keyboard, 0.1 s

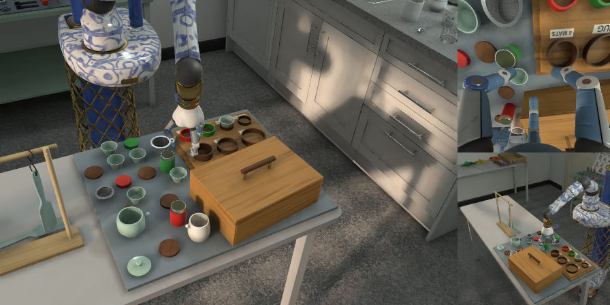R -73 859 1053, -1 100 0, 99 1 -10, 66, tips 0 -41 146, 35 20 147, -35 20 146. Base. Camera 979, 4 64 77, 100 -6 0

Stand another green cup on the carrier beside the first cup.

> a6 f15 s11 e1
